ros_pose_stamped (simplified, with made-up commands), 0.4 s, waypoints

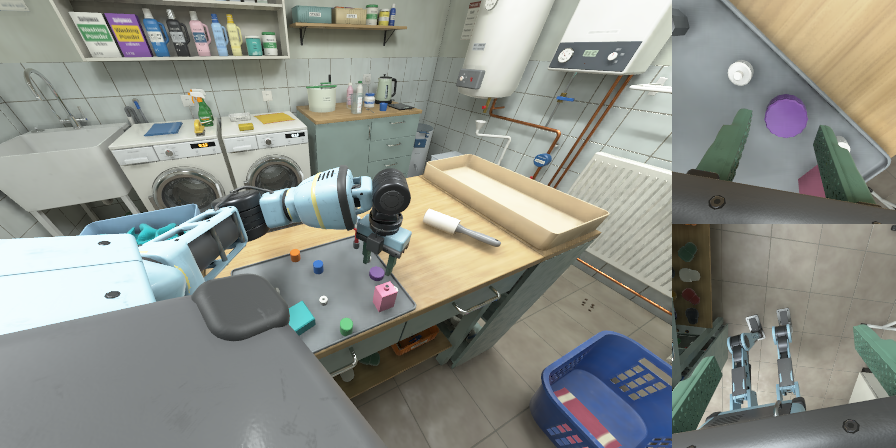R 388 -191 343, 0 0 -100, 0 -100 0, 110. L 512 271 45, 0 0 -100, 17 -99 0, 53. Base. Head 47 38. Camera 177 63 471, 53 58 -62, 73 -68 0
right_pose: {position: {x: 0.3877, y: -0.1911, z: 0.3429}, orientation: {x: 1.000, y: 0.000, z: 0.000, w: 0.000}}
right_gripper: {position: 0.1100}
left_pose: {position: {x: 0.5119, y: 0.2713, z: 0.0455}, orientation: {x: -0.996, y: -0.084, z: 0.000, w: 0.001}}
left_gripper: {position: 0.0526}
base: {forward: 0.0000, left: 0.0000, turn_left: 0.000}
head: {pan: 0.824, tilt: 0.665}

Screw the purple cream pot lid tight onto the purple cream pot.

left_pose: {position: {x: 0.5119, y: 0.2699, z: 0.0203}, orientation: {x: -0.997, y: -0.083, z: -0.003, w: -0.003}}
